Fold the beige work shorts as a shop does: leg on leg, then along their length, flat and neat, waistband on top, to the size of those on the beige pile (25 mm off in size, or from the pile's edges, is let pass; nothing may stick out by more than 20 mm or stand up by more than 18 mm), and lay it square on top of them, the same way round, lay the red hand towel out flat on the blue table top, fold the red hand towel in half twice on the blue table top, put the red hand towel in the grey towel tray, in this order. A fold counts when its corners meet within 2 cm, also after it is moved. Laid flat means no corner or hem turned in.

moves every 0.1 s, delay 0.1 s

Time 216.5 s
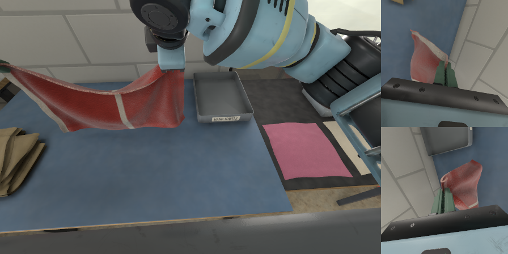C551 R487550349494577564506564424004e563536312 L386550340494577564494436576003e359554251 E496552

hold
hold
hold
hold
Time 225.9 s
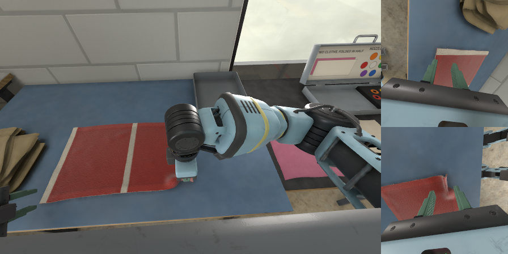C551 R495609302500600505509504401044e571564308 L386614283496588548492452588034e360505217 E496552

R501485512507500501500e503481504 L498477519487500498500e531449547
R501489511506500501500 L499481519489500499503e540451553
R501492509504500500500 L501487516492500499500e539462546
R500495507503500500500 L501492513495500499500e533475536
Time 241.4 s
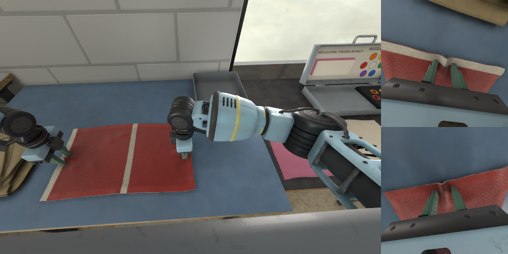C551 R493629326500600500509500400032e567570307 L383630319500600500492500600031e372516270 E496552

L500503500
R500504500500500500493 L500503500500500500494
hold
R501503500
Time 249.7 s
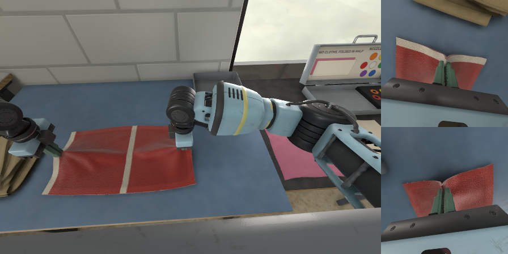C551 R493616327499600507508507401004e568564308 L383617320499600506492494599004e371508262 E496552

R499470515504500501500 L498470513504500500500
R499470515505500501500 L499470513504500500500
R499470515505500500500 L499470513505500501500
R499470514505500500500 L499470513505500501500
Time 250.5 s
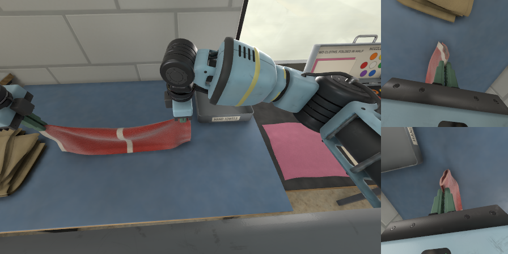C551 R492592338499598518508518402004e567552311 L382594330498599517492483598004e371500255 E496552

R499485507502500501500 L499484507503500500500
R499489505502500500500 L499490505502500500500
R500494503 L500494503
hold
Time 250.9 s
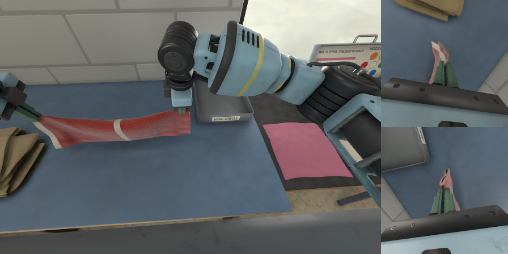C551 R492586341498598521508521403004e566547311 L382587332498598520491480598004e372498253 E496552

hold
hold
hold
hold
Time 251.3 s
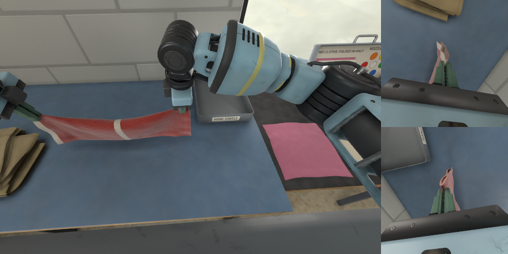C551 R492586341498598521508521403004e566547311 L382587332498598520492480598004e372498253 E496552

hold
hold
hold
hold
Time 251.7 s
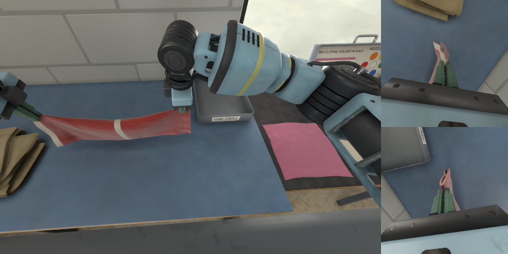C551 R492586341498598521508521403004e566547311 L382587332498598520492480598004e372498253 E496552

hold
hold
hold
hold
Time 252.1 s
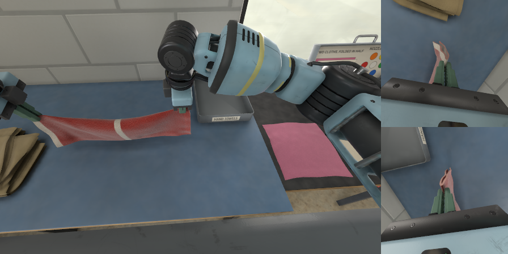C551 R492586341498598521508521403004e566547311 L382587332498598520492480598004e372498253 E496552

hold
hold
hold
hold
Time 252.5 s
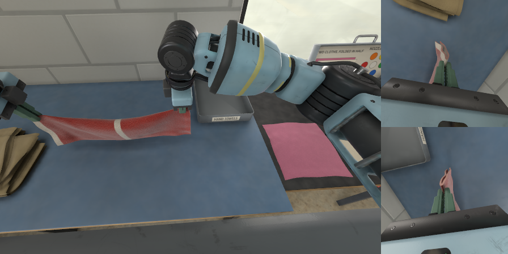C551 R492586341498598521508521403004e566547311 L382587332498598520492480598004e372498253 E496552

hold
hold
hold
hold
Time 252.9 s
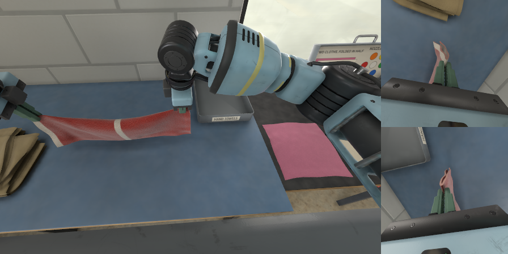C551 R492586341498598521508521403004e566547311 L382587332498598520492480598004e372498253 E496552

hold
hold
hold
hold
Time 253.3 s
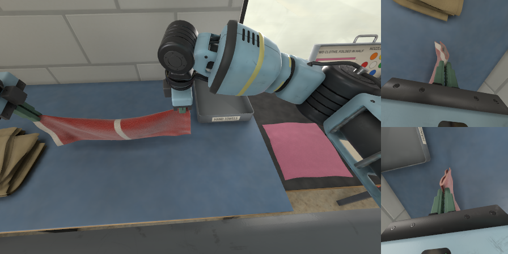C551 R492586341498598521508521403004e566547311 L382587332498598520492480598004e372498253 E496552

hold
hold
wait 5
R500505498502500500500 L500505498502500500500
R500511496503500501500 L500511496504500500500
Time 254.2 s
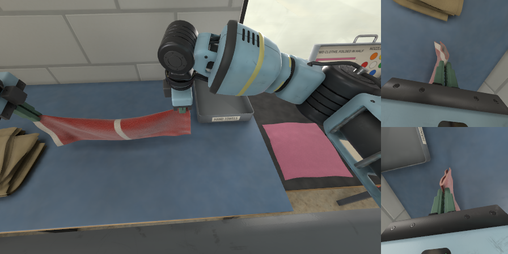C551 R492587341498598522508522403004e566548311 L382588332498598521492479597004e372498253 E496552

R501515493504500501500 L500515493505500500500
R501515492505500500500 L500515492505500501500
R501515490505500500500 L500515490505500501500
R501516488505500501500 L500516488505500500500e499498495
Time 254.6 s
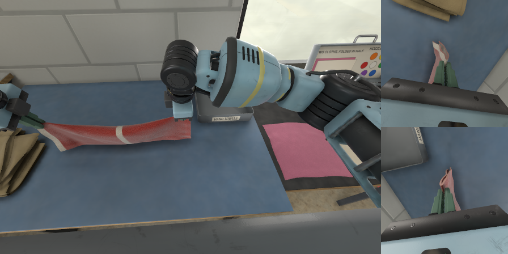C551 R492593338498596527508527404004e568551311 L382594329497596527492473596004e370499251 E496552

R502516485505500501500 L500517485506500500500e500496494
R502516482505500500500 L501516483506500501500e501495494
R502515479506500500500 L502516479506500501500
R502516477506500500500 L502516477505500501500
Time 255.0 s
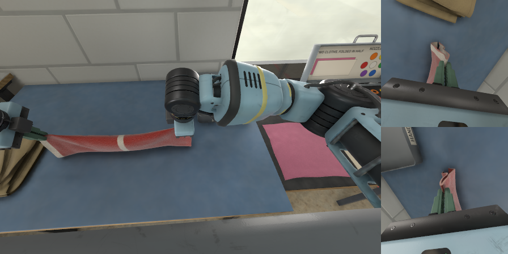C551 R493601330497594535508535407004e571556310 L382602321497593536492464593004e370497248 E496552

R502516477506500501500 L502516476505500500500e491505486
R502516477506500501500 L502516476506500500500e479520475
R501516476506500501500 L501517476506500501500e472532466
R501516477506500500500 L501517478506500501500e473537464
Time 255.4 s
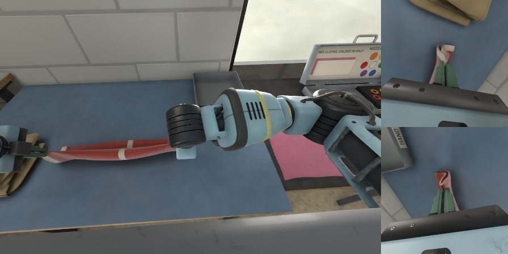C551 R494607321496590542507543410004e572560309 L383608312497591542492458590004e366500242 E496552

R502516477506500500500 L501517478507500501500e478536465
R502516478506500501500 L502516479507500501500e484531469
R502516478506500501500 L502516479506500501500e490525476
R502515479505500500500 L502515480505500501500e493518480
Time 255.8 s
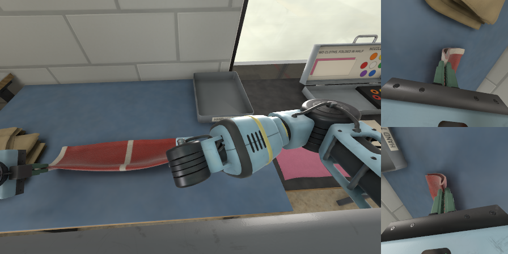C551 R495615310495586551507551414004e570567307 L384616302496586551492449585004e356517225 E496552

R502513480504500500500 L502514481504500501500e495513483
R501512481503500500500 L502513481503500501500
R502512482503500500500 L501512482502500500500
R501511484503500500500 L501510484502500500500
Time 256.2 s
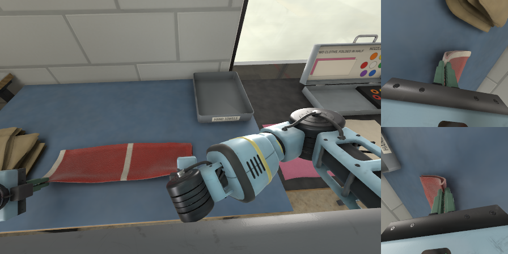C551 R495619303495584555507555417004e568571306 L385621294495583555493445583004e354521220 E496552

R501510484503500500500 L501510485502500501500
R501509485 L501509486502500501500
R501508487502500500500e494505498 L501508487502500500500
R501507489 L501507489502500500500
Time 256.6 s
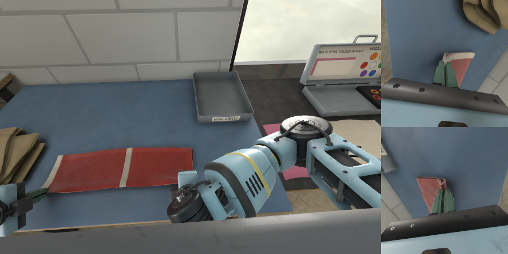C551 R496624297495582557507558419004e565575304 L385625288495582557493442581004e354523218 E496552

R501503494 L500504493
R501501498501500500500
L500500500
hold
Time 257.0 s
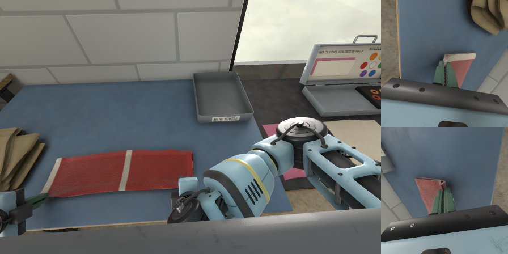C551 R496625295495581559507559420004e563577304 L385626286495581559493441581004e354523217 E496552

hold
hold
R500500500500500500510 L500500500500500500510
hold
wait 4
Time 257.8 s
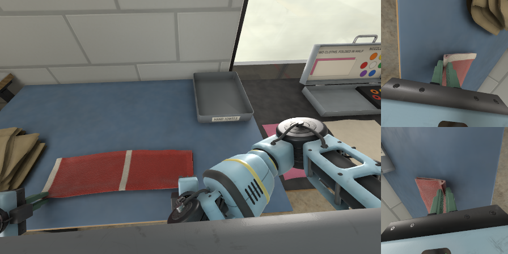C551 R496625295495581559507559419014e563577304 L385626286495581558493441581014e354524217 E496552

hold
hold
R500500499498500500506 L500500499499500500506
R500500496495500500500 L500500496496501499500
R500500494492500499500 L500500494492501499500
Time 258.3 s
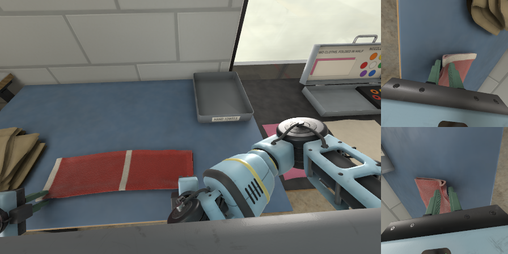C551 R496625294495583556507556418020e564577304 L385626285495582556493443582020e354522217 E496552

R501500493489499499500 L501500493490500499500
R501501493487500499500 L501500492488500499500
R501501492486500499500 L501501493486500499500
R500502493485500499500 L500502493484500499500
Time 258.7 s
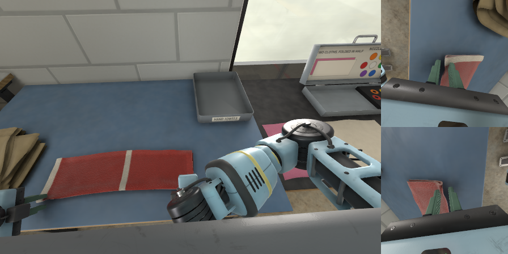C551 R497625291496590543507543410020e566577303 L385626282496590544493456590020e355518220 E496552

R500503495484500498500 L500503494483500498500
R501504496484500498500 L501503495485500498500
R501503496486500499500 L501503496487500498500
R501503497489500499500 L501502497489500499500
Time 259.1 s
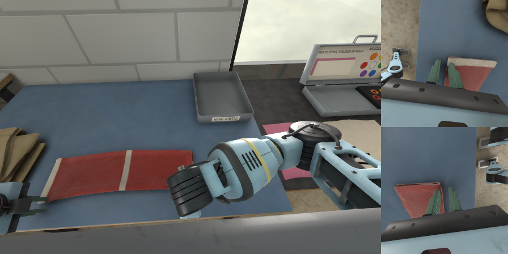C551 R497627288498598519508519402020e570578302 L386628279498598520492480598020e360509236 E496552

R500502498492500499500 L500502498491500499500
R500501499495500500500 L500502499494499499500
R500501500497500500500
R500498500 L500497500
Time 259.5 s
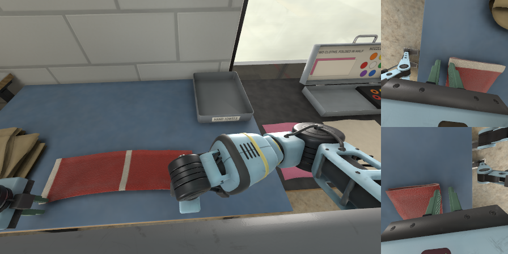C551 R497627288499599510508510401020e571579302 L386629279499599511491489599020e364506245 E496552

R500493500 L500492499
R500484502 L500484502
R500475506e498484508 L500475506e519471504
R499469511e498473512 L499468512e519470498
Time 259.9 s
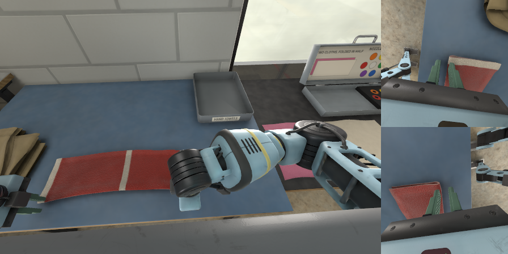C551 R497622289499600510508510401020e571577303 L386624280499599511491489599020e366501245 E496552

R498466517e499465514 L498466517e511478487
R498470519e500469511 L498470519e503488483
R498477518 L499478517
R499486513 L500486512
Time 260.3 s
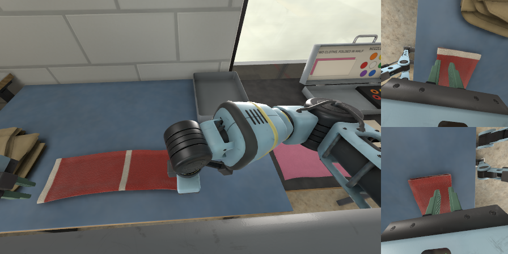C551 R496609295499599510508510401020e571565308 L385610287499599511491489599020e371492241 E496552

R500494507 L500494506
hold
L500500500
hold
R500504500 L500504501499500500500
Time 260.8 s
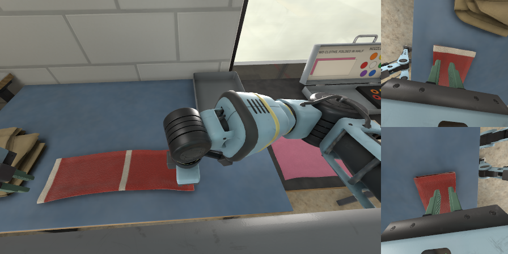C551 R496607298499600510508510401020e571562309 L385608289499599511491489599020e371491239 E496552

R499512501499500500500 L500512502498500500500
R499520503497500500500 L500519503497500500500
R499525504496500499500 L500525504497500500500
R499527504496500499500 L500527504496500500500
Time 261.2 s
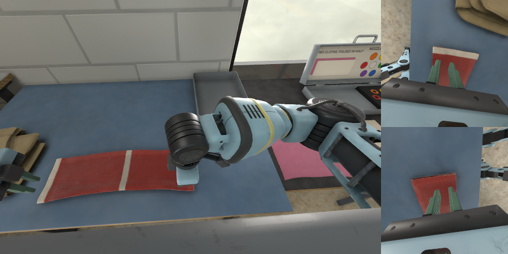C551 R496614299499600506508506401020e571566307 L385615290499600507491493599020e370496246 E496552

R499528504497500500500 L501528503496500499500e498520524
R499525504497500500500 L501525503496500499500
R499522503497500500500 L501522503497501500500
R498515501498500500500 L500514503498500500500
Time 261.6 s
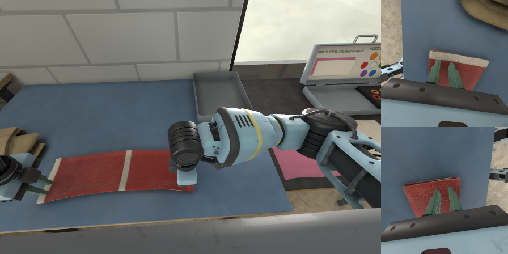C551 R495625300500600501508501400020e572571305 L386626291500600501492499600020e369504255 E496552

R499507500 L500506501499500500500
R500501500
L500500500
hold
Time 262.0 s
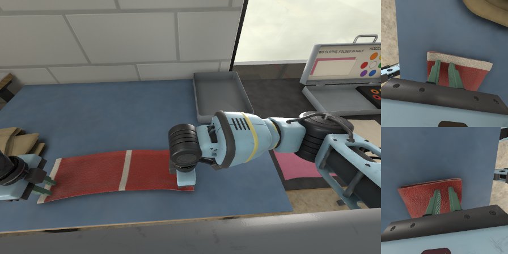C551 R495626300500600501508501400020e571572305 L386627292500600500492500600020e369506256 E496552

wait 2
R500501500
L500501500
R500502500
L500501500
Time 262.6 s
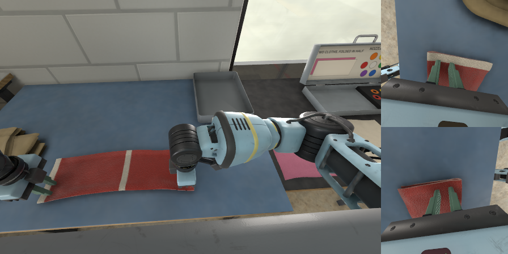C551 R495627300500600501508501400020e572572305 L385628292500600500492500600020e369506256 E496552

R500502500 L500501500
R500502499 L500501499
R500502497 L500501498
R500501496 L500501496
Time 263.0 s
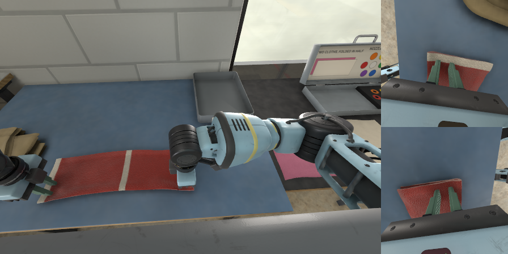C551 R495627300500600501508501400020e572573305 L385628292500600500492500600020e369506257 E496552

R501501496 L500501496
R501501496 L500500496
R500501497 L500500497
R500501498 L500501498
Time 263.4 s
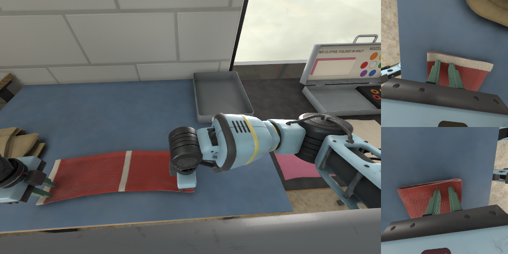C551 R495627299500600501508501400020e572573305 L386628290500600500492500600020e369506256 E496552

hold
R500501499 L500501499
hold
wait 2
R502501501 L502500500
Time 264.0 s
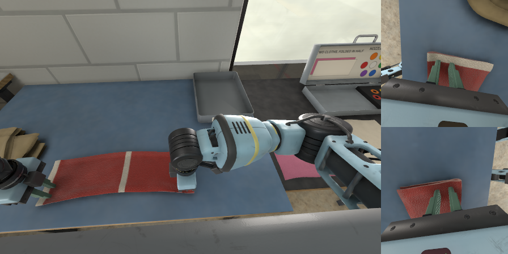C551 R495627298500600501508501400020e572573305 L386628290500600500492500600020e369506256 E496552

R505501502 L505501501
R509501503 L509501503
R512501505 L512500504
R514501506 L513500505
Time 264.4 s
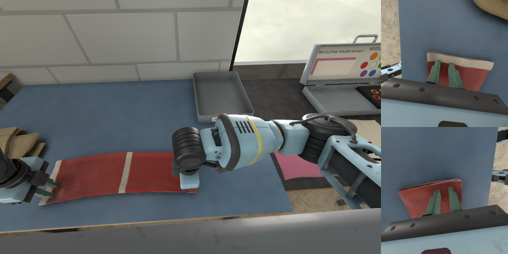C551 R498628299500600501508501400020e574573304 L388628291500600500492500600020e370506258 E496552

R515501507 L514501505
R516501507 L515501505
R517501507 L516500505
R517501507 L516500505
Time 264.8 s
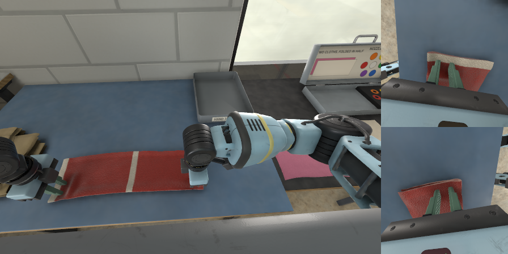C551 R504628301500600500508501400020e580572304 L394628292500600500492500600020e372505262 E496552

R516501507 L516501506
R515501507 L514501505
R514501507 L513500505
R513501506 L512500504
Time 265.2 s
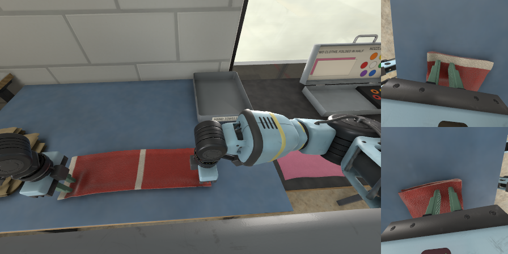C551 R511627304500600500508500400020e588571302 L401628295500600500492500600020e376505267 E496552

R511501505 L509501503
R507501503 L506501502
hold
hold
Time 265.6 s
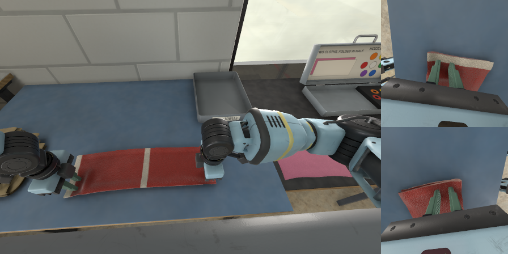C551 R513627305500600500508500400020e590570301 L404628296500600500492500600020e378506269 E496552

hold
R501501501 L498501500
R501500501 L497500500e492505494
R501496501500499499500 L498497500e490504491
R500493500500498499503 L501493500e492501490
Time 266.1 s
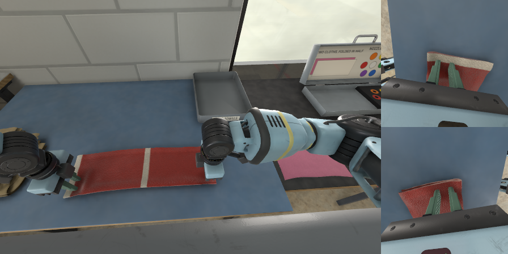C551 R514628305500600500508500400020e590570301 L403628296500600500492500600020e376507268 E496552

R499490500500498500500 L501489500e492499488
R499487500500498500500 L500486500e492497486
R498486501500497500500 L498485500e494494486
R497488500500496500506 L497485500501500500500
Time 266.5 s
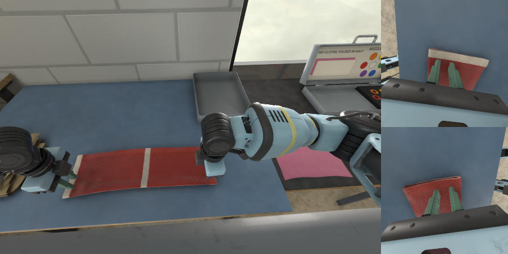C551 R513623305500600500512500401023e590568302 L403623296500600500492500600020e373506263 E496552

R495487501500492500500 L496483502502500500500
R492487501500487500505 L496481502503500500500
R488487501500485500500 L496481503503500500500
R483486502500484500506 L495481503503500500500
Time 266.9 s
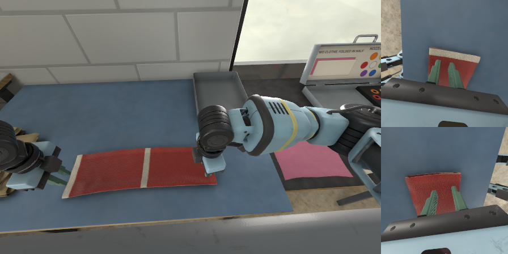C551 R511617305500600500526500403034e588565304 L402615296500600504492496600020e371502256 E496552

R478486503500483500500 L495482504502500500500
R475488503500482500506 L494482504502500500500
R472489504500482500500 L493482505503499501500
R471491504500482500505 L493483505504499501500
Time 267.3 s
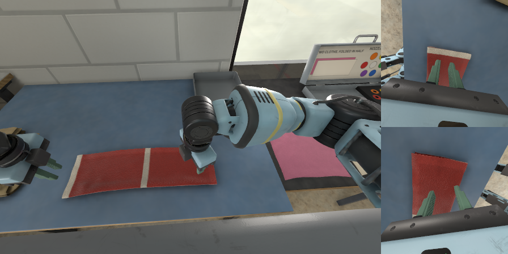C551 R500611307500600500552500415046e576561308 L399607298500600508491492599020e369498247 E496552

R471493503500482500500 L493484505504500500500
R473496503500482500503 L492486505504500500500e499494487
R474499502500481500500 L492487506503500500500e500494490
R475500503501481500503 L493489506503500501500e499497490
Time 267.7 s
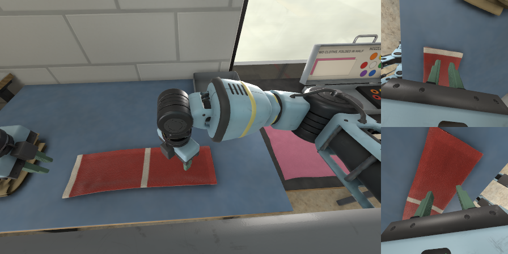C551 R489609308501600500571500430054e567559310 L396601300499599513491487599020e368497242 E496552

R476501502501482500500 L494491505503500501500e498500491
R476500502500482500503 L494493504502500500500e498499492
R476500502500482500500 L496495503
R476502502500483500500 L499499501501500500500
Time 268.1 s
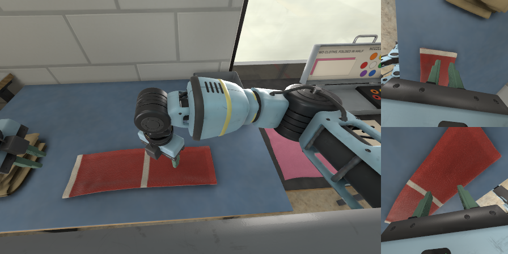C551 R477609309501600500589499455060e554557310 L393597302499599517491483598020e367496238 E496552

R477501502500484501500
R478501502500484501505
R479501501501484500500
R479502501501485500500
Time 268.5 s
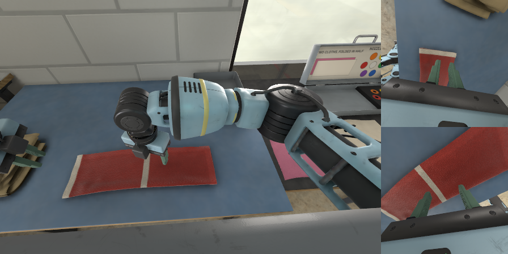C551 R469610310500600500597500475065e547557309 L393597302499598518491482598020e367496238 E496552

R480502501500486500500
R482503501500487500504
R483502501500488500500
R485502501500489500500
